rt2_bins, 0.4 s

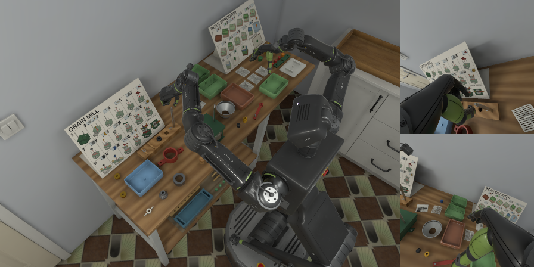R 434 -312 316, 4 25 -97, 98 -18 0, 96, tips 15 -12 123, 21 106 124, 4 106 125, -13 107 122, -28 104 102. L 660 83 213, 0 0 -100, -86 -52 0, 15, tips 15 -26 125, 15 -68 126, 6 -43 74, -10 -40 66, -22 -39 59. Base. Camera -91 690 1287, 40 -43 -81, -75 -67 -1

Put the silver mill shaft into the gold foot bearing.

0 128 128 128 128 128 128 0 128 128 128 128 128 128 128 128 128 128 128 128 128 128 128 128 127 112 128 128 128 215 128 128 128 128 128 128 128 128 128 128 128 128 128 128 128 128 128 128
